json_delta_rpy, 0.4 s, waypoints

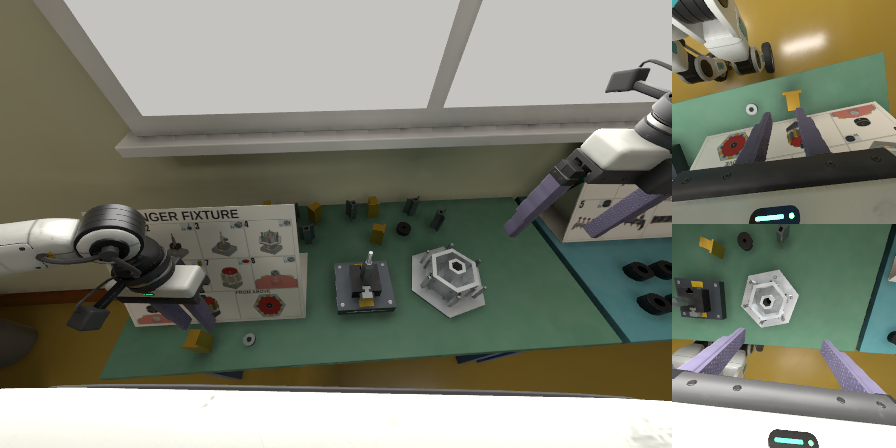R 379 -364 297, 0 0 -100, 1 -100 0, 128. L 267 291 108, -17 -1 -99, 1 100 -1, 41. Base. Head 1 52. Camera 145 1 600, 62 1 -79, 2 -100 0

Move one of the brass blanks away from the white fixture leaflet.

{"right": {"position": {"x": 0.2, "y": -0.3, "z": -0.2}, "rotation": {"roll": -0.1, "pitch": 0.0, "yaw": 0.0}}, "left": {"position": {"x": -2.7, "y": 20.2, "z": -0.5}, "rotation": {"roll": 0.5, "pitch": 0.4, "yaw": -0.3}}}
